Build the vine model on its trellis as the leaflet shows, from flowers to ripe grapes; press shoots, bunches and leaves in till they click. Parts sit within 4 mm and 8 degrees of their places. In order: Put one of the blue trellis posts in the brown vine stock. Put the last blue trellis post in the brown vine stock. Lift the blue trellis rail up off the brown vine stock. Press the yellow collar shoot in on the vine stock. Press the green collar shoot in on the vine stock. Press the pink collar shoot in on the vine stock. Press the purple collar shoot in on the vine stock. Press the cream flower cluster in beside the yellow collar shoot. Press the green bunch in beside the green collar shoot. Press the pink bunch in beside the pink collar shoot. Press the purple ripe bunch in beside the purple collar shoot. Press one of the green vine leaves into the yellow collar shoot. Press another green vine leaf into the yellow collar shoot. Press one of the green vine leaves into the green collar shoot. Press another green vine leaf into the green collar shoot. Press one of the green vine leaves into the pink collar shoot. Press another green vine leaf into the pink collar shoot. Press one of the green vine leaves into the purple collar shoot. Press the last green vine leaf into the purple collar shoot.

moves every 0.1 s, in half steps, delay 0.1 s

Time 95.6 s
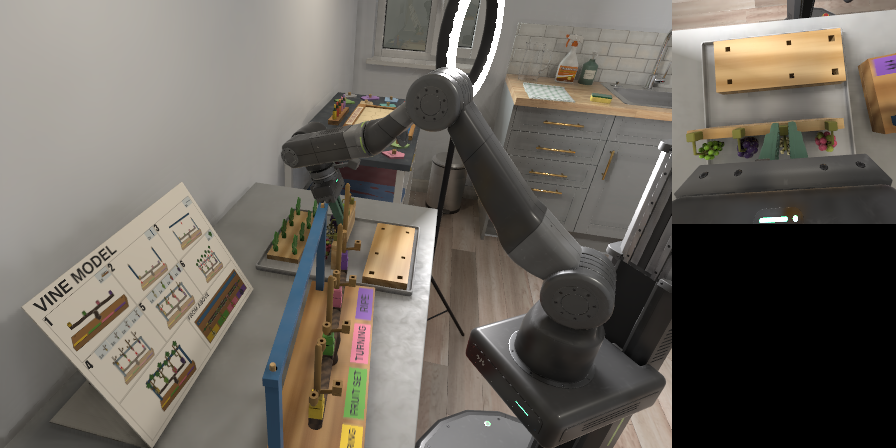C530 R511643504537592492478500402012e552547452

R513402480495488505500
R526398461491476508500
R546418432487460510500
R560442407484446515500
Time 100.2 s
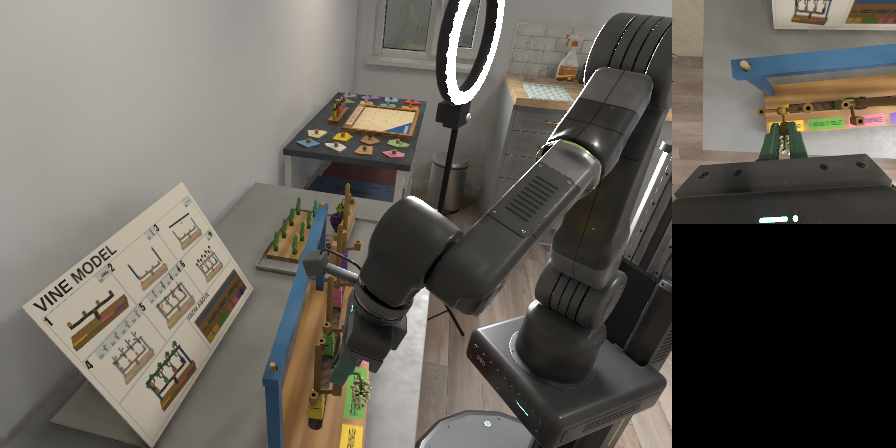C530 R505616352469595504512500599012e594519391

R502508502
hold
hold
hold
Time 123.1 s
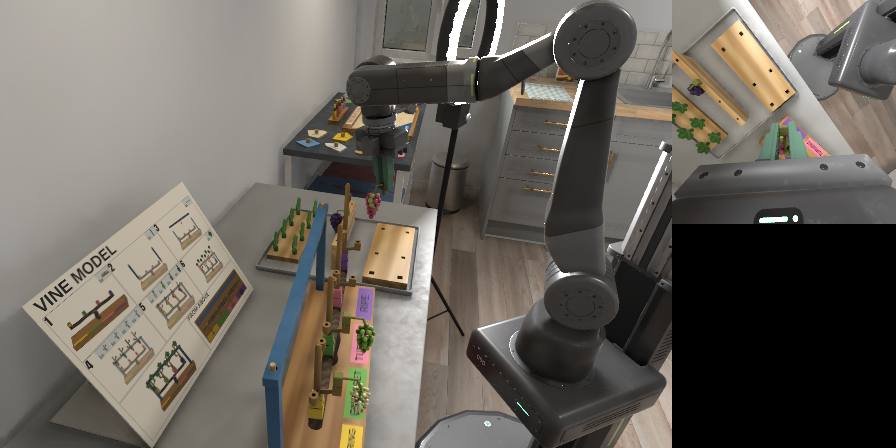C530 R533601467514599497577487438012e601515420

R503494433495424517500
R495504430497424517500
R490510429499424518500
R488512427501424518500
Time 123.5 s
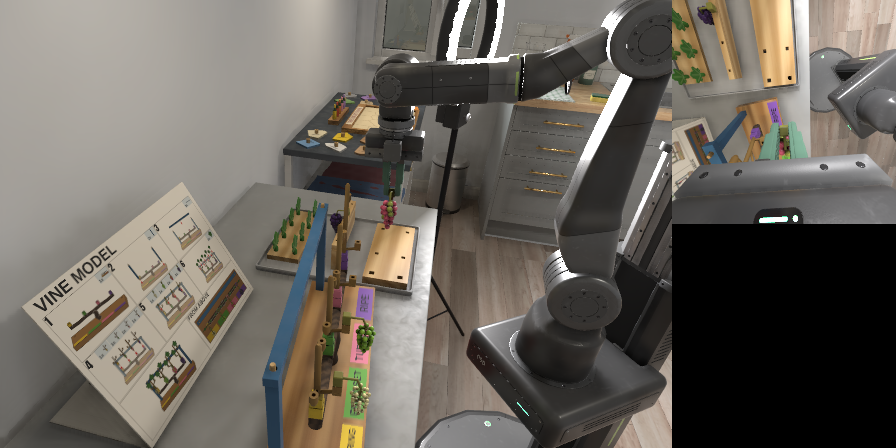C530 R534600455504600498598496483012e610514415

R488512427505424517500
R486512427507424517500
R486512429509424517500
R486512429511424516500
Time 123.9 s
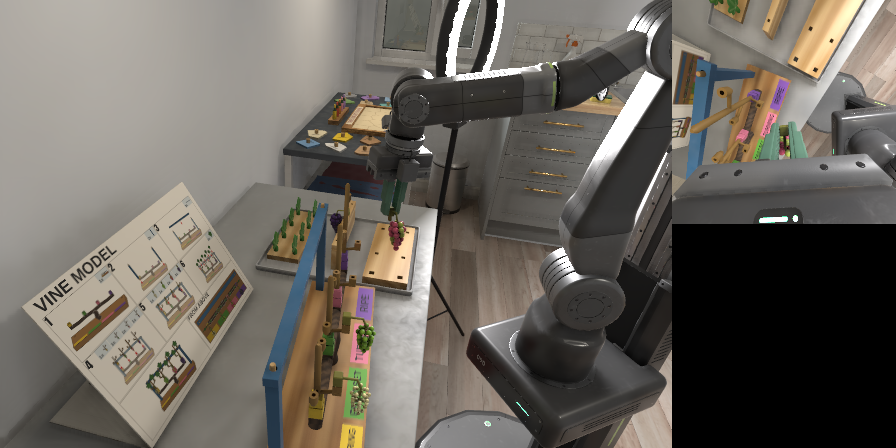C530 R531603440492600501592507539012e619514413

R488514429513424516500
R488512429515426516500
R489512431516428514500
R487512435518432513500
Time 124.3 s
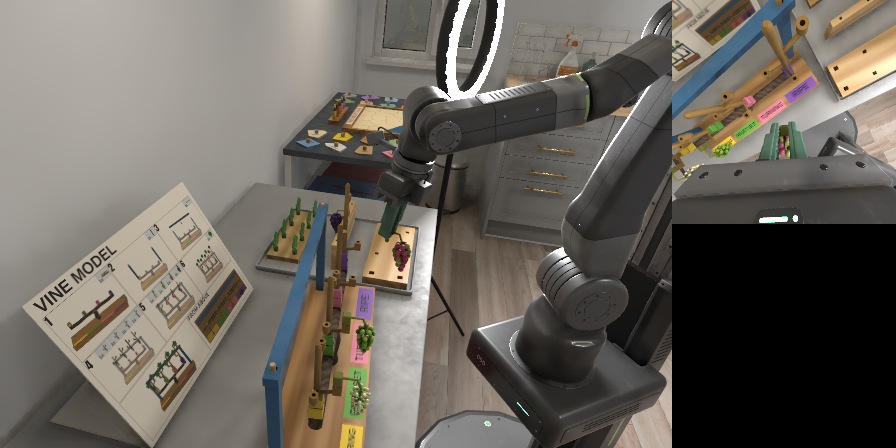C530 R528605425479598502556510582012e625514413

R479512447516444512500
R470514462513460508500
R450520482507476505500
R437524496502488502500
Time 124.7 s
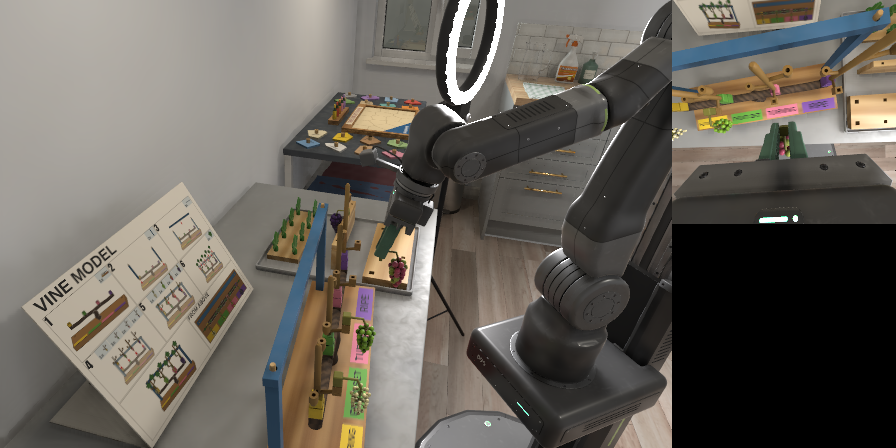C530 R524608413470595504517501599012e625514414

R448526502
R472524503
R492512501
hold
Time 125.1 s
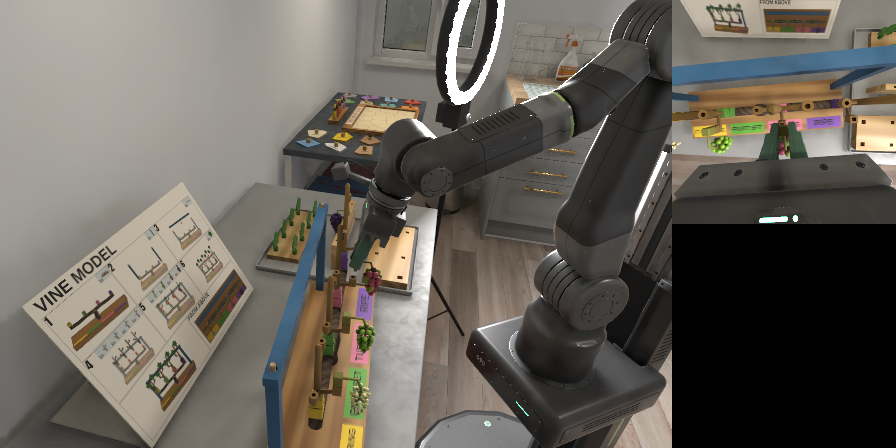C530 R513614413470595503512500599012e612514411

hold
R499502496
R497504492
R499506494
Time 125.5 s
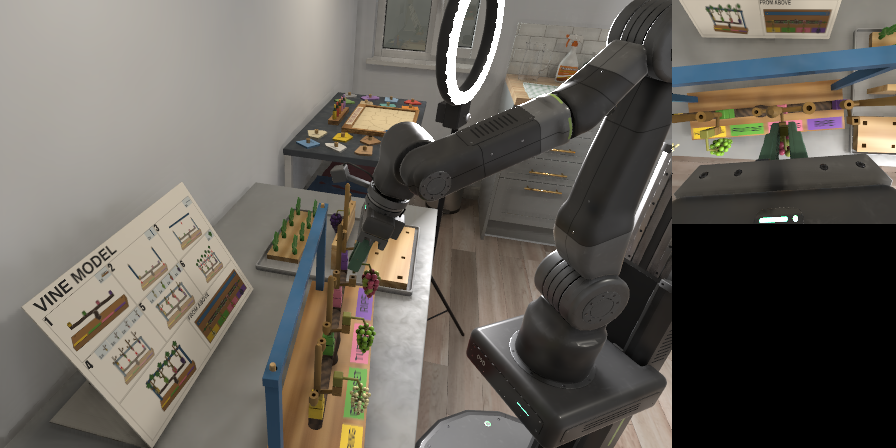C530 R513615412469595503512500599012e611514411

R499504496
R502504500
R502506500
R502508500
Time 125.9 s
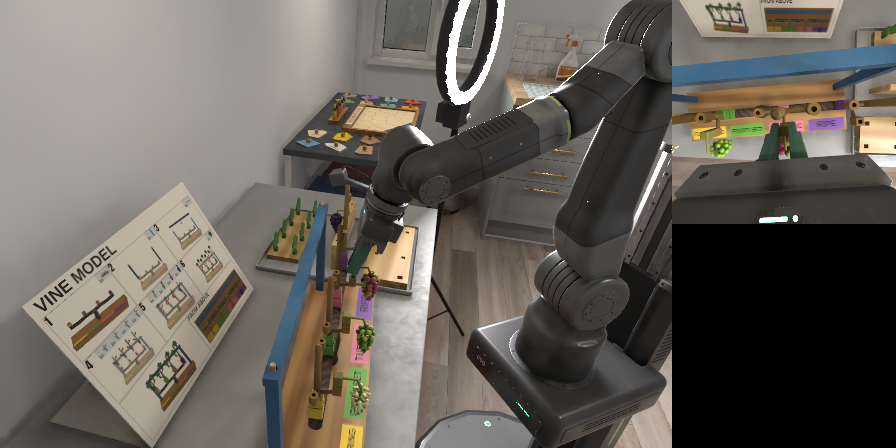C530 R513616412469595503512500599012e611514411

R500508500
hold
hold
hold
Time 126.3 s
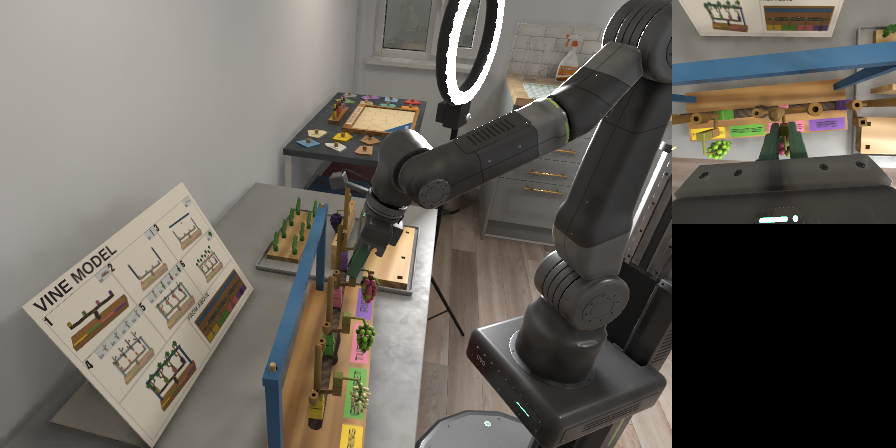C530 R513617412469595503512500599012e610514411

hold
hold
R500500500
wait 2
R500508500
R500516500
R500514500
hold
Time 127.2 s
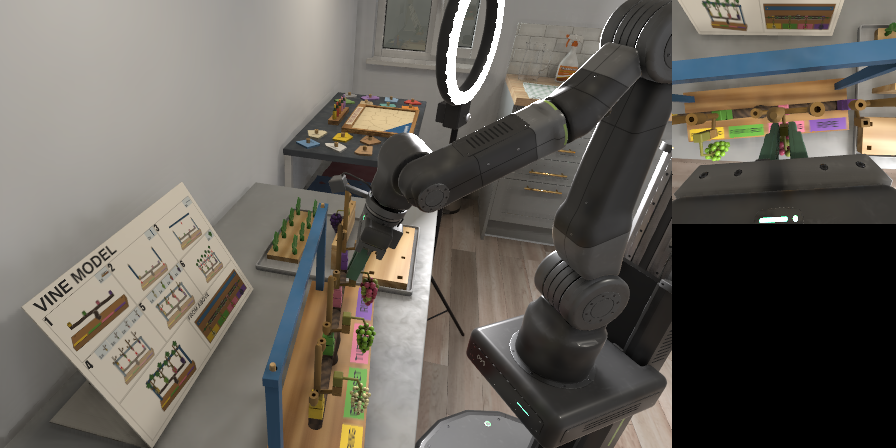C530 R513618412469595503512500599012e609514410

hold
R500502502
R500500502
R500498500
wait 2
R500502502
R500506502500500502520
hold
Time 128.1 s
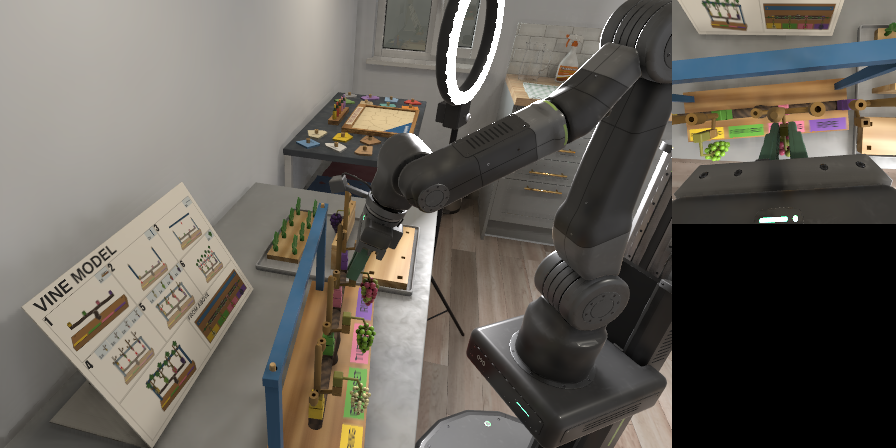C530 R513618412469595503512500599012e609514410

hold
hold
hold
hold
R508484499
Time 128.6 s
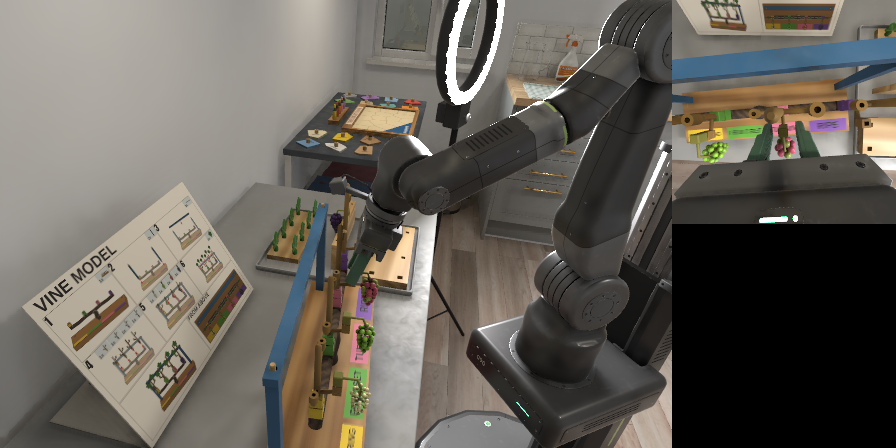C530 R512619412469595504512500599032e609514410

R518466497
R540450496
R561446498498504498500
R561456514495516497500
